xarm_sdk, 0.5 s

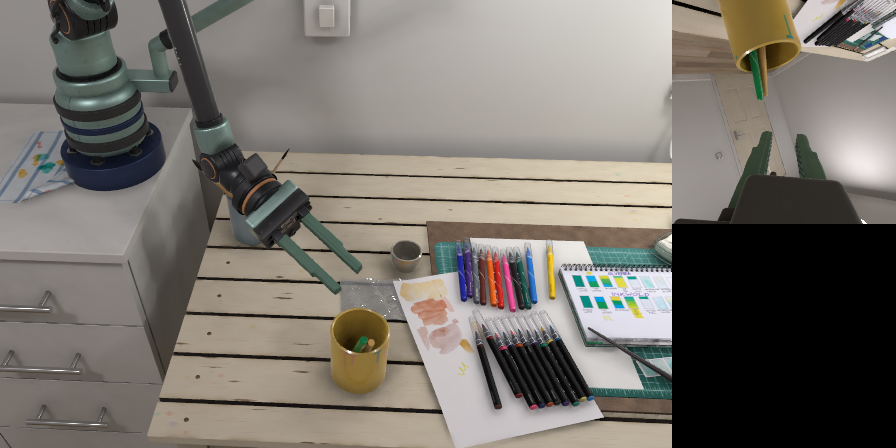R 368 432 944, 62 73 -27, -63 68 38, 26. Camera 868 447 1462, -75 -3 -66, -5 100 0
arm.set_servo_cartesian([367.5, 432.1, 944.3, 125.3, 62.5, 171.8])
arm.set_gripper_position(273)

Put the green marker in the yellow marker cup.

arm.set_servo_cartesian([317.8, 501.2, 946.6, 123.4, 9.1, 153.4])
